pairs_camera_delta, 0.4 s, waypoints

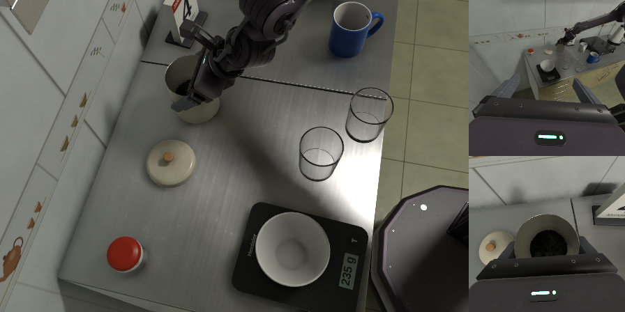R -98 -144 878, -59 17 79, 25 -89 38, 96. L 394 255 297, -68 -32 66, 63 -72 30, 110. Camera 813, -7 -41 -91

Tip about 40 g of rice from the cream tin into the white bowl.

R: position x=+13 y=-8 z=-74 rotation rx=-3.4 ry=-1.6 rz=-6.8 grip=-10 | L: position x=+1 y=+0 z=+0 rotation rx=+0.0 ry=-0.1 rz=+0.0
